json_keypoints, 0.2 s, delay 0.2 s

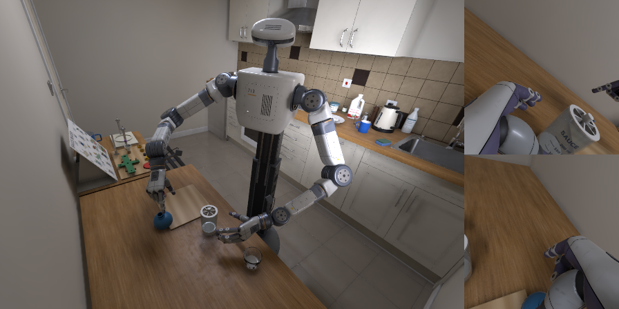R 589 -169 1003, -10 30 -95, 92 40 3, 69, tips 15 -11 123, 15 104 124, 6 44 74, -10 40 66, -21 39 59. L 514 66 946, 8 -97 -24, -100 -8 0, 96, tips 15 9 124, 21 -103 125, 4 -104 125, -12 -104 121, -28 -102 103. Camera 1038 363 1620, -76 -41 -50, -50 86 5
{"right": {"points": [601.0, -204.5, 1116.6, 547.6, -186.9, 1001.5, 629.5, -150.9, 1003.8], "thumb": [14.9, -10.7, 123.5], "index": [15.1, 103.7, 124.4], "middle": [6.5, 43.6, 73.8], "ring": [-9.9, 40.4, 65.9], "little": [-21.1, 39.2, 59.5]}, "left": {"points": [504.1, 181.8, 975.4, 456.0, 61.0, 946.1, 571.6, 70.7, 946.2], "thumb": [15.2, 9.4, 123.9], "index": [21.2, -103.3, 125.1], "middle": [4.1, -103.6, 125.1], "ring": [-12.4, -103.9, 121.5], "little": [-27.7, -102.0, 103.4]}}

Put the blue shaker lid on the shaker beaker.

{"right": {"points": [624.2, -217.1, 1069.8, 569.9, -230.3, 954.5, 637.5, -171.8, 950.7], "thumb": [15.0, -10.2, 123.7], "index": [15.3, 103.8, 124.5], "middle": [6.5, 43.7, 73.9], "ring": [-10.0, 40.6, 65.8], "little": [-20.9, 39.0, 59.4]}, "left": {"points": [504.3, 181.8, 975.5, 456.4, 61.0, 946.1, 571.9, 70.8, 946.2], "thumb": [15.3, 10.2, 123.4], "index": [21.1, -103.3, 124.9], "middle": [4.2, -104.0, 125.7], "ring": [-12.3, -103.4, 121.4], "little": [-27.7, -102.2, 103.3]}}
